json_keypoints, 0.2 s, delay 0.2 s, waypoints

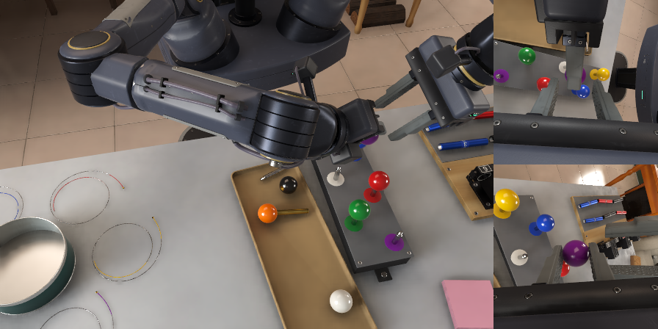R 542 -18 176, -20 78 -60, 35 63 70, 34. L 557 5 218, -31 -39 -87, -95 5 32, 45. Camera 870 -350 664, -56 22 -80, 37 93 0
{"right": {"points": [566.1, -110.6, 247.5, 532.4, -34.4, 157.0, 551.1, -0.7, 194.5]}, "left": {"points": [593.8, 51.7, 322.1, 526.1, 6.5, 228.3, 587.2, 3.2, 207.9]}}

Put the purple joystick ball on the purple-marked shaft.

{"right": {"points": [566.2, -110.2, 247.2, 538.4, -23.5, 168.5, 545.3, -10.9, 182.4]}, "left": {"points": [586.4, 44.2, 303.6, 519.1, -1.5, 209.7, 580.4, -4.6, 189.6]}}
